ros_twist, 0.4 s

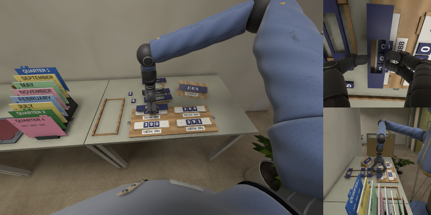R 612 69 40, 0 1 -100, -100 -8 0, 41, tips 0 -32 159, 15 31 160, -15 31 160. Base. Head 1 50. Camera 134 -2 605, 64 1 -76, 1 -100 0

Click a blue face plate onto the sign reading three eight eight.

twist: {linear: {x: -0.004, y: 0.000, z: -0.004}, angular: {x: 0.00, y: 0.00, z: 0.00}}
gripper: {position: 0.026}
thumb: {thumb_x: 0.000, thumb_y: 0.000, thumb_z: 0.000}
index: {index_x: 0.000, index_y: 0.000, index_z: 0.000}
middle: {middle_x: 0.000, middle_y: 0.000, middle_z: 0.000}
cmd_vel: {linear: {x: 0.000, y: 0.000}, angular: {z: 0.000}}
head: {pan: 0.00, tilt: 0.00}
